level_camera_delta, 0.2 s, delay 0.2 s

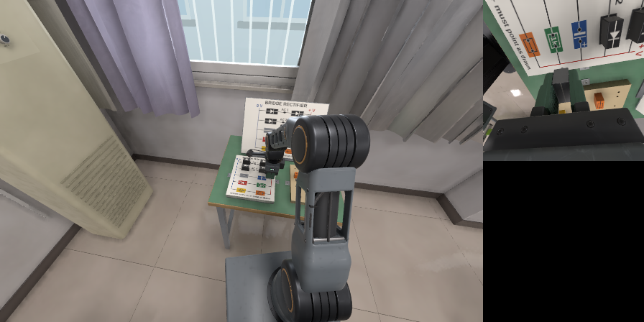R 128 601 484, 1 100 0, 17 0 98, 18. Base. Camera 1529, 0 73 68, 100 0 0

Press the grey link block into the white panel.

R415508541500500501491 B500500500
